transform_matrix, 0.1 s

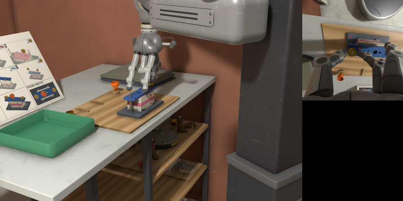R 573 -98 100, -2 4 -100, -52 85 5, 26, tips 0 -27 176, 30 100 175, 0 22 178, -30 99 175. Base. Camera -502 586 470, 79 -51 -33, -55 -84 -3
matrix: -0.853 -0.521 -0.021 0.573 -0.522 0.852 0.042 -0.098 -0.004 0.046 -0.999 0.100; gripper: 0.026; thumb: 0.000 -0.027 0.176; index: 0.030 0.100 0.175; middle: 0.000 0.022 0.178; ring: -0.030 0.099 0.175
base: 0.000 0.000 0.000

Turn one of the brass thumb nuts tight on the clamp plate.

matrix: -0.853 -0.521 -0.020 0.573 -0.522 0.852 0.042 -0.098 -0.004 0.046 -0.999 0.100; gripper: 0.030; thumb: 0.000 -0.030 0.176; index: 0.030 0.102 0.174; middle: 0.000 0.026 0.178; ring: -0.030 0.101 0.174
